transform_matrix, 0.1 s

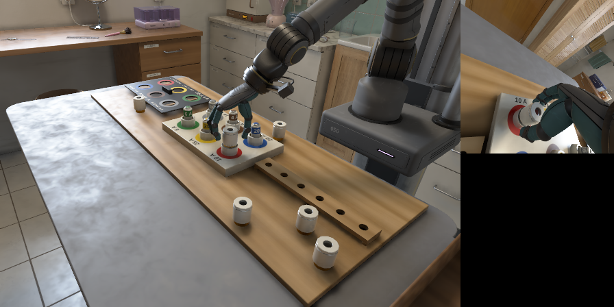R 537 -74 79, -2 1 -100, 81 -58 -2, 45, tips 13 10 105, 20 68 106, 6 68 106. Base. Camera 938 408 408, -55 -66 -52, -78 62 4
matrix: 0.583 0.812 -0.020 0.537 0.812 -0.583 0.014 -0.074 0.000 -0.024 -1.000 0.079; gripper: 0.045; thumb: 0.013 0.010 0.105; index: 0.020 0.068 0.106; middle: 0.006 0.068 0.106
base: 0.000 0.000 0.000

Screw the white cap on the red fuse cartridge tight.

matrix: 0.168 0.986 -0.004 0.539 0.986 -0.168 0.006 -0.075 0.006 -0.005 -1.000 0.083; index: 0.020 0.069 0.106
